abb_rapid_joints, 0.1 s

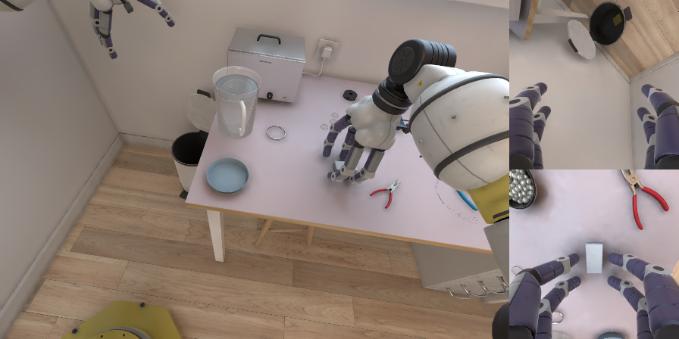R joints 120 60 -110 80 -72 94 8, 746 -630 777, -2 10 -99, -98 -19 0, 61, tips 29 -44 234, 29 43 234, -29 44 235, -29 -44 235. L joints 101 7 -64 49 58 -97 -4, 1030 148 921, 43 7 -90, -70 65 -29, 202, tips 29 117 234, 29 -117 235, -29 -117 235, -29 117 234. Torso joints 333. Camera 246 -409 1333, 59 5 -81, 20 -97 9
T_ROB_R: MoveAbsJ [119.6,59.8,-110.1,80.0,-71.8,94.3,7.7], vmax, fine, tool0;
T_ROB_R: g_MoveTo 61.2;
T_ROB_R: Set_thumb [29.5,-43.5,234.5];
T_ROB_R: Set_index [29.5,43.3,234.2];
T_ROB_R: Set_middle [-29.5,43.7,235.0];
T_ROB_R: Set_ring [-29.5,-44.2,235.0];
T_ROB_L: MoveAbsJ [101.3,6.6,-64.4,48.7,58.2,-97.3,-4.3], vmax, fine, tool0;
T_ROB_L: g_MoveTo 201.7;
T_ROB_L: Set_thumb [29.2,117.0,234.3];
T_ROB_L: Set_index [29.5,-116.9,234.7];
T_ROB_L: Set_middle [-29.5,-116.8,234.8];
T_ROB_L: Set_ring [-29.5,117.0,234.3];
Set_torso [332.7];

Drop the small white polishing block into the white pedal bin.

T_ROB_R: MoveAbsJ [119.4,60.0,-110.1,79.9,-71.6,94.1,7.5], vmax, fine, tool0;
T_ROB_R: g_MoveTo 39.0;
T_ROB_R: Set_thumb [29.5,-30.9,234.6];
T_ROB_R: Set_index [29.5,31.8,234.3];
T_ROB_R: Set_middle [-29.5,30.2,234.5];
T_ROB_R: Set_ring [-29.5,-30.7,234.5];
T_ROB_L: MoveAbsJ [101.3,6.6,-64.4,48.6,58.2,-97.3,-4.3], vmax, fine, tool0;
T_ROB_L: Set_thumb [29.2,116.9,234.3];
T_ROB_L: Set_index [29.5,-117.2,234.0];
T_ROB_L: Set_middle [-29.5,-117.2,234.0];
T_ROB_L: Set_ring [-29.5,117.0,234.2];
